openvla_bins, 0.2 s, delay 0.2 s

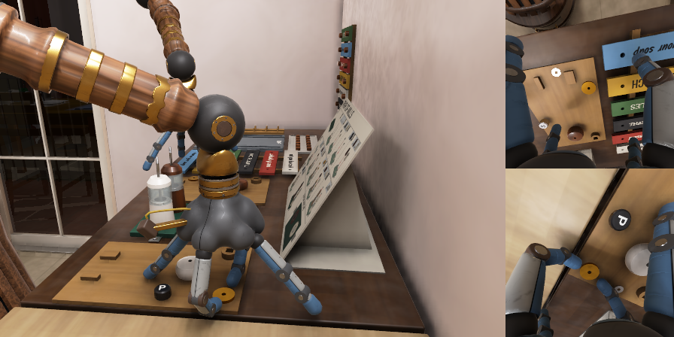R -46 207 618, 2 96 30, 36 -28 89, 46, tips 0 -33 163, 143 0 161, 0 33 163, -146 0 157. L -182 -24 1161, 7 94 33, -48 -26 84, 195, tips 0 110 179, 140 0 162, 0 -109 179, -141 0 162. Base. Camera 390, -1 -95 -30

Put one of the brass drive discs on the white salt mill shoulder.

128 128 128 128 128 128 49 128 132 128 127 128 129 128 125 128 128 128 128 128 129 128 128 128 128 233 128 120 128 128 128 128 128 136 128 128 128 128 128 128 128
